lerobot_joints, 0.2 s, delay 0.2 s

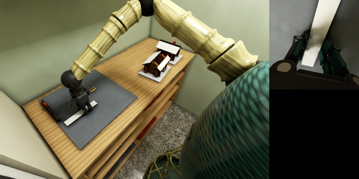R joints 112 15 51 98 -70 -56 -11, 729 37 32, 0 -1 -100, 99 -17 0, 38. Torso joints 655. Base. Camera 285 261 639, 33 -61 -73, -87 -50 3
{"j1.pos": 111.8, "j2.pos": 14.9, "j3.pos": 50.8, "j4.pos": 97.8, "j5.pos": -70.3, "j6.pos": -56.4, "j7.pos": -10.8, "grip.pos": 34, "t1.pos": 655.1, "forward.pos": 0.0, "left.pos": 0.0, "turn_left.pos": 0.0}

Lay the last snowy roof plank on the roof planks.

{"j1.pos": 111.7, "j2.pos": 14.9, "j3.pos": 50.7, "j4.pos": 97.8, "j5.pos": -70.3, "j6.pos": -56.4, "j7.pos": -10.9, "grip.pos": 24, "t1.pos": 655.1, "forward.pos": 0.0, "left.pos": 0.0, "turn_left.pos": 0.0}
